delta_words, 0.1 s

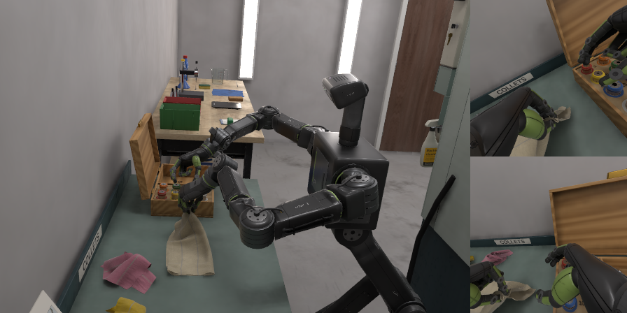R -144 636 1431, -8 69 -72, -99 0 11, 56, tips 15 11 124, 23 83 125, 7 82 125, -10 40 66, -21 39 59. L -109 686 1303, -2 97 22, 100 1 6, 0, tips 13 -37 124, 23 -50 125, 5 -51 125, -10 -42 56, -22 -42 51. Base. Camera 792, 2 35 94, 100 -7 0

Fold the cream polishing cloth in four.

R right 4 down 4 near 7 tipnear 1 cw 1 close 1t500500500i500500501m500500500r500500500l500500500 L left 5 up 17 near 16 tipaway 4 ccw 1 tipleft 1t505468485i496516492m500514492r500500500l500500500 B500500500
